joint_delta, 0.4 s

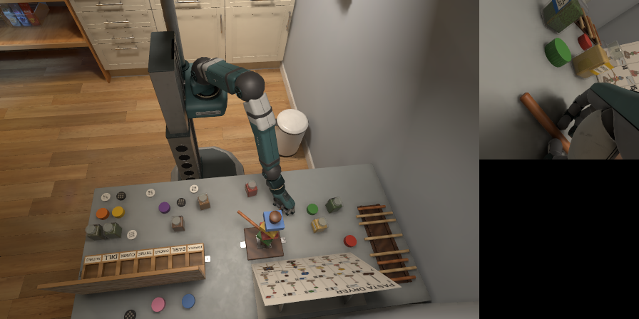R joints 62 57 98 -13 -22, 346 -527 -3, -18 -15 -97, 72 -69 -3, 7, tips 17 31 106, 18 62 106, 6 43 74. Torso joints 696. Base. Camera 74 -894 1115, 9 50 -86, 99 -12 3

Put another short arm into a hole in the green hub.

R500502499503499493t500505500i500495501m500501500 B500500500
